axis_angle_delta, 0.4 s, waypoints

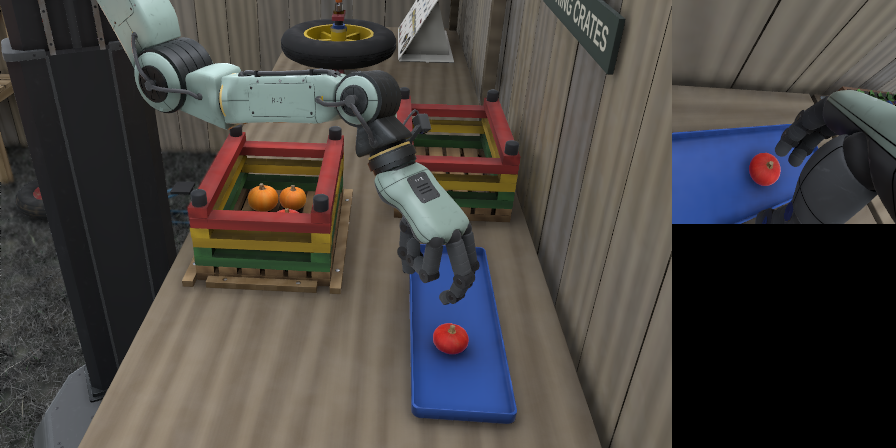R 639 369 950, -1 0 -100, 97 26 -1, 60, tips 19 16 149, 30 96 150, 8 96 150, -13 49 79. Base. Camera 1262 -60 1483, -78 35 -52, 41 91 0

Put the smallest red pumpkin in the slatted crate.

position: 4.9 0.9 -2.7; rotation: 0.30 -0.63 0.72 1.1; gripper: 6.0; thumb: 0.0 0.0 0.0; index: 0.0 0.0 0.0; ring: 0.0 0.0 0.0
base: 0.0 0.0 0.0
